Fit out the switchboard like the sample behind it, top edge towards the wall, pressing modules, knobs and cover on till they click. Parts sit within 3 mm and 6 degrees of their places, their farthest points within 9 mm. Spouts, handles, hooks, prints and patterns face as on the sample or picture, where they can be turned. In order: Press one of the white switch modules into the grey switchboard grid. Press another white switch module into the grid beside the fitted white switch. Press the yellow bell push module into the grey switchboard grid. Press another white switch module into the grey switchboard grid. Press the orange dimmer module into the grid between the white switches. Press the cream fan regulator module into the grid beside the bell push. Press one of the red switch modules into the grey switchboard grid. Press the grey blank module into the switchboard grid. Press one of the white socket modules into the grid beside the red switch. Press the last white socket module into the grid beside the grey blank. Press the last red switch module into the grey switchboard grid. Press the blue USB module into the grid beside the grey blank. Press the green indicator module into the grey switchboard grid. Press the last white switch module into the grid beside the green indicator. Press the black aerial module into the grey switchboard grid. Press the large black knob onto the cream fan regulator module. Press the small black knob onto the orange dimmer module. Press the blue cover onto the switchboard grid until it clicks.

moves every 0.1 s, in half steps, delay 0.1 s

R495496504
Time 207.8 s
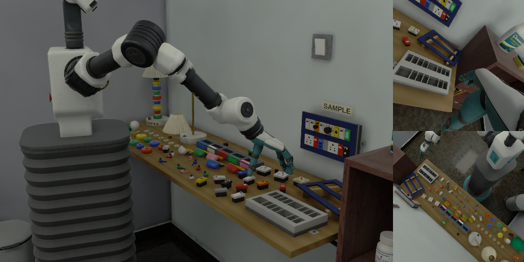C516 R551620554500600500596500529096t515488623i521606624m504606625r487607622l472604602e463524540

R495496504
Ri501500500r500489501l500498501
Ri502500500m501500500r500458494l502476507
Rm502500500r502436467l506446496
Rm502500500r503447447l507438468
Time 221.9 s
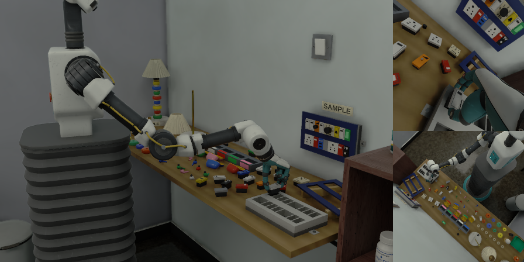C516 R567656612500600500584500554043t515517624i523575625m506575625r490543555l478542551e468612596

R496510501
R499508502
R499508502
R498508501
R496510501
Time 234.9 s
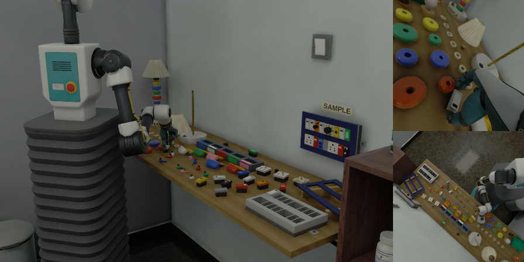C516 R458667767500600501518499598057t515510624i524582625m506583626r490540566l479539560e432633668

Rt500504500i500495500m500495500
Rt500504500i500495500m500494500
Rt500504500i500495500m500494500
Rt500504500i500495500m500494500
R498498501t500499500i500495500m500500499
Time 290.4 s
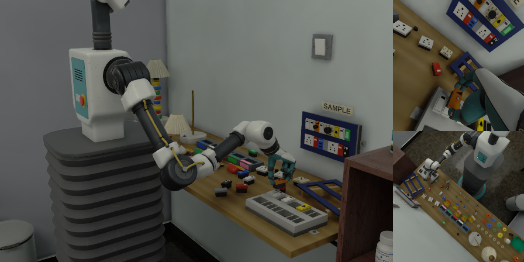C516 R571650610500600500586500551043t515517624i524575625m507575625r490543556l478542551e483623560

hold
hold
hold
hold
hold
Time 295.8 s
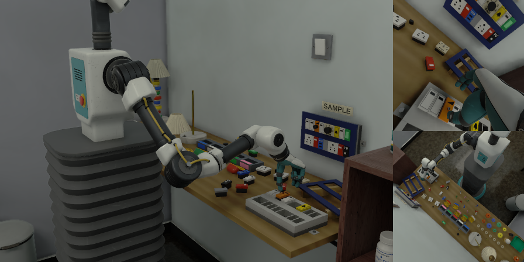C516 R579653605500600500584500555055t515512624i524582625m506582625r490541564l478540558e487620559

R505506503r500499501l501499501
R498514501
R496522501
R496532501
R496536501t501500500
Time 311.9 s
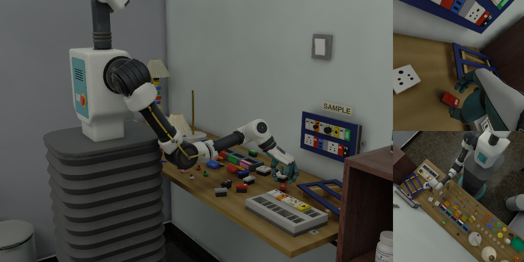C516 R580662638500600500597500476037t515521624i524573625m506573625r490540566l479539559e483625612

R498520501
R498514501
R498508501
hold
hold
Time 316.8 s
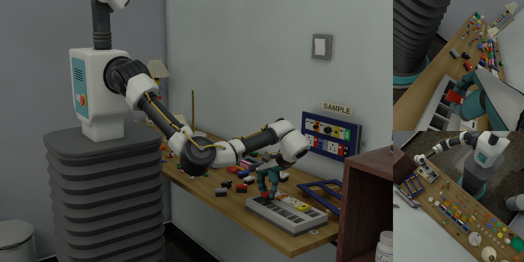C516 R558655592500600500447500585019t515529624i523563625m506563625r490543556l478542551e498607551

R496496501500500500500
hold
R498496501
hold
R499500502
R499506502
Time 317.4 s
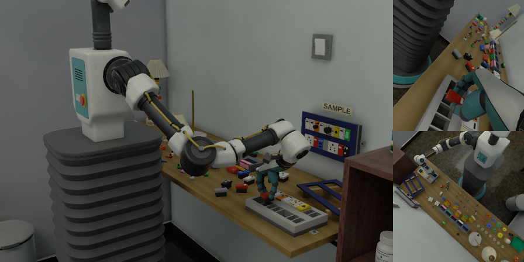C516 R558655591500600500446500584019t515529624i523563625m506563625r490543556l478542551e498607552

R499510502
R498510501
R496508501
R496508501
R496508501
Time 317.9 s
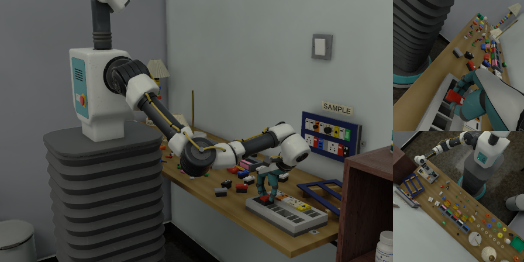C516 R558658592500600500446500584019t515529624i523563625m506563625r490543556l478542551e498608553

R498510501
R499508502t500513496
R498496501
hold
R498496501
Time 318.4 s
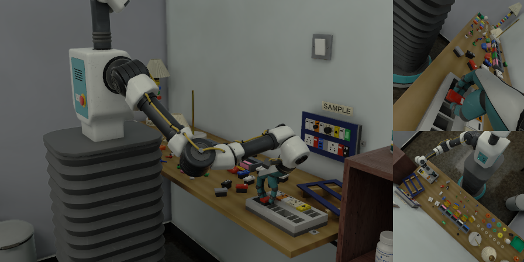C516 R558659592500600500446500584019t515529624i523563625m506563625r490543556l478542551e498609554

hold
hold
hold
Rt501512497i500495499m500495498
Rt500505499i500498500m500498500
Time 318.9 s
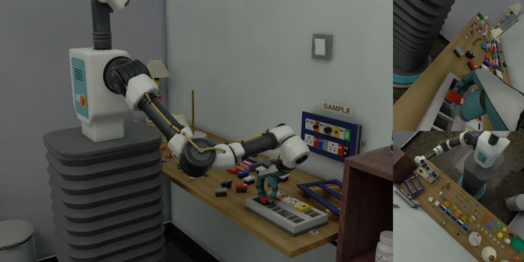C516 R558659592500600500446500584019t515529624i523563625m506563625r490543556l478542551e498609554

Rt500499500i500501500m500501500
Rt500497500i500502500m500503500
Rt500496500i500504500m500504500
Rm500503500
Rt500499500m500503500r500499501l500499501
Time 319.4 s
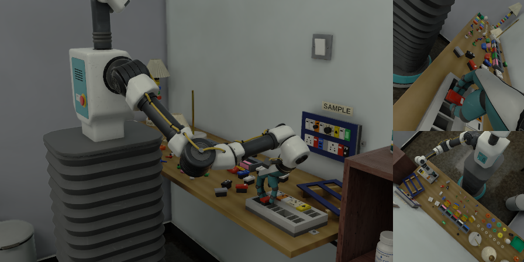C516 R558659592500600500446500584025t515526624i524566625m507566625r490543556l478542551e498609554

Rt500499500i500502500r500499502l500500503
Rr500498506l500499504
R498478501m500501500r500499504l501498506
R498456501i500501500r500499507l501498503
R510456491r500499505l500499502
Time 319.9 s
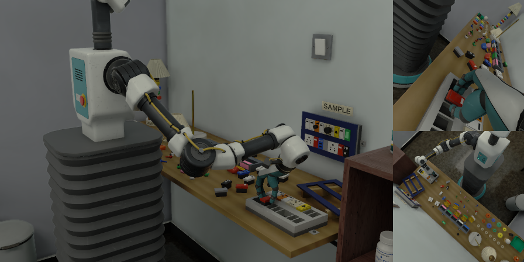C516 R558658592500600500446500584030t515524624i524569625m507569625r490541561l478541555e498609554

R527476477r500499503l500500502
R527496477r500500502
R512506490r500500501
R499514498
R496518501l501499501
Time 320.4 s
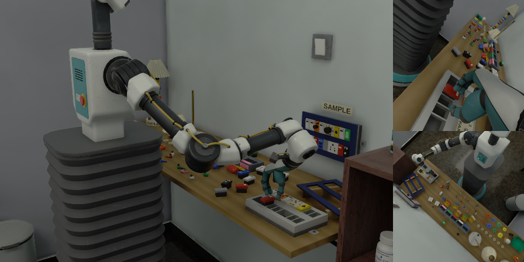C516 R562654588500600501446499584030t515524624i524569625m507570625r490540566l478540559e501605554

R496522501
R496524501
R498528501m500501501
R498530501i500501501
R500530500
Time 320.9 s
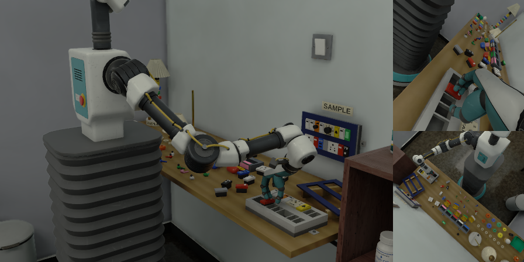C516 R562658588500600501446499584029t515524624i524568624m507568624r490540566l479539560e501607557

R500524500
Ri500504502m500504503
R502522499496502499500
Ri500505502m499505504
R500518500t500497500i500508501m499509503
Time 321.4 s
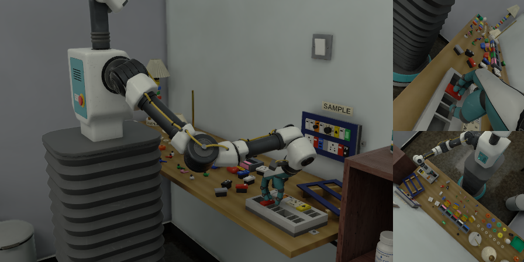C516 R562659588500600502445498584028t515524624i524568625m507568624r490540566l479539560e502607557

R501504502i500509501m499509503
R501488502i500510501m500510504
R499480504m500509503
R494472508498502499500i500500499
R479466521498504499500i500496499m500498498
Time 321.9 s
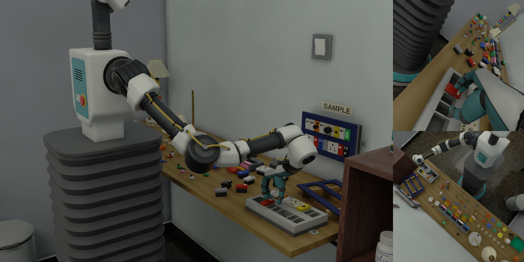C516 R563657588500600501446499584041t515521624i523577626m506577627r490540566l479539560e501607555

R463466536499508498500m500495498
R443476552500514500500i500497500
R431486564500518500500m500497499
R427492570500520500500
R426496574500520500500
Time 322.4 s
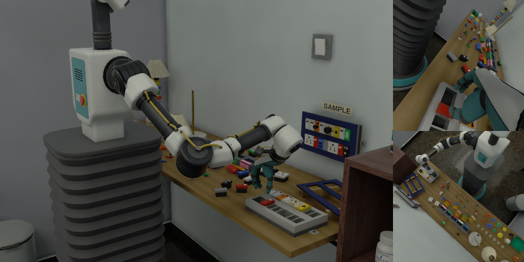C516 R553652597500600499454501589037t515521624i523573625m506574625r490540566l479539560e494607547

R426498574502518501500
R426498574502518501500
R426498574500520500500
R428500574500520500500
R433504568500518500500
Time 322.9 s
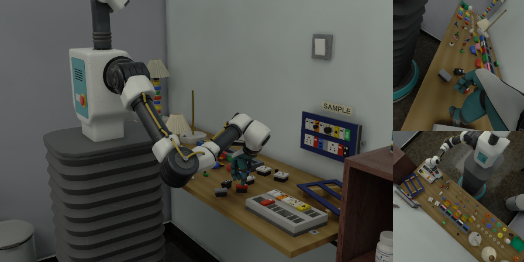C516 R534651616500600499469501595037t515521624i523573625m506573625r490540566l479539560e483614545

R438512560500514500500
R452528548500512500500
R467538535500508500500
R482530518500504500500
R493516506
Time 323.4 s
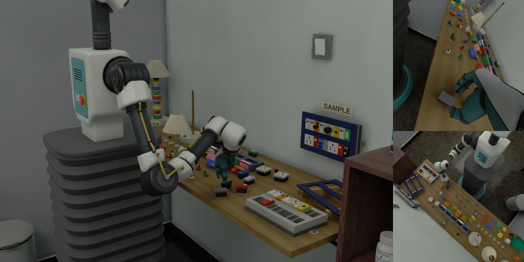C516 R520657629500600500481500598037t515521624i523573625m506573625r490540566l479539560e467630561

hold
R501500502
hold
hold
hold
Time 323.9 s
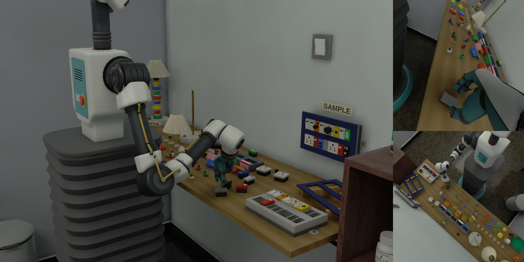C516 R520659630500600500482500598037t515521624i523573625m506573625r490540566l479539560e465631563

hold
hold
R501498502
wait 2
R499514502
R499528504
R497534503
R499526502
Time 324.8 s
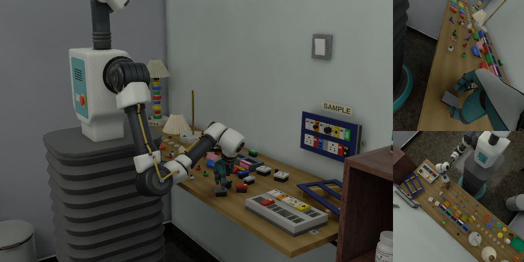C516 R520663630500600500482500598037t515521624i523573625m506573625r490540566l479539560e464632564

R499520502
R499512502
R498506501
hold
hold
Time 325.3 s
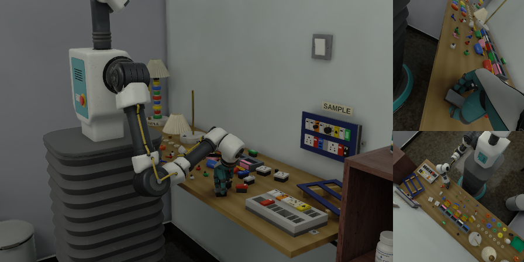C516 R520667630500600500482500598037t515521624i523573625m506573625r490540566l479539560e462633566

hold
Rt500503500i500495500m500496500
hold
Ri500495500m500496501
Rt500503501i500495500m500496501
Rt500503500i500495500m500495500
Rt500504501i500494500m500494500
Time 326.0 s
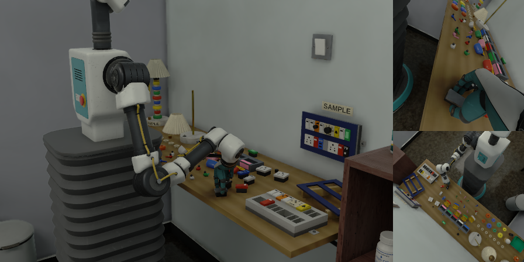C516 R520667630500600500482500598029t515524624i523567626m506569626r490540566l479539560e462633566

Rt500505500i500494500m500494500
Rt500505500i500494500m500495500
Rt500504499i500498499m500498499
Rt501509497i499496498m500497497r500500499l500500499
Rt502515496i499494498m500495497r500500497l500500497
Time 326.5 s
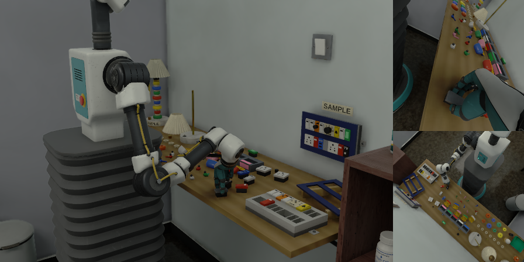C516 R520667630500600500482500598021t515526625i524561626m506563626r490540566l479539560e462633566

Rt502516495i499493497m500493497l501500497
R499488502i499492498r500500497
R499470502t501515496i499492497r500500497l501501497
R501448502
R501432502r500500497
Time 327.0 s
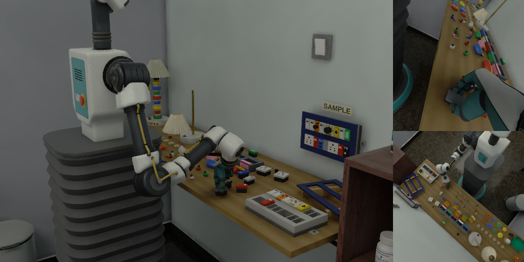C516 R520665630500600500482500598019t515528624i524562626m506563625r490540562l479539556e462632565

R508432493500498500500r500500497l500500498
R523444479500494500500
R541466456501490502500r500501497l500500498
R560480436501484502500
R573490422500482500500
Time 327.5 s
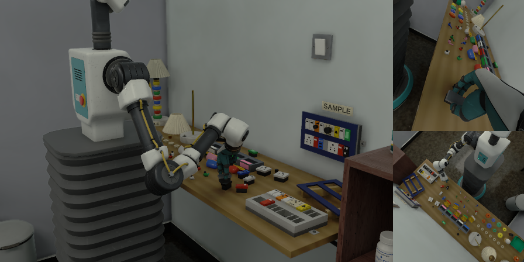C516 R524651626500600500478500598019t515528624i524562625m506563625r490540558l479540553e474624553

R576494419500482500500r499501499l500501499
R574496420500482500500
R574496420500482500500
R574498418500480500500r500501499l500501499
R574498418500480500500
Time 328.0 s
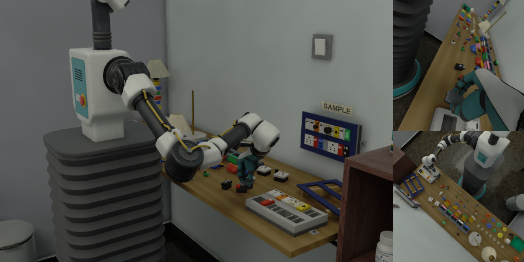C516 R543650605500600500463500593019t515528624i524562625m506563625r490541557l478541551e489606540

R573500422500482500500
R568504428498484499500
R557514439498486499500
R542524452498488499500
R523526472498492501500
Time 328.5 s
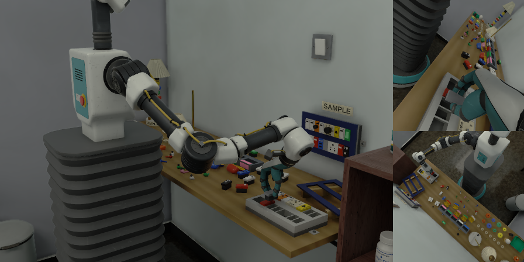C516 R561651585500600500449500586019t515528624i524561625m506563625r490542556l478542551e500603549

R507514489t503515497r500501500
hold
hold
R496496501499500498500
hold
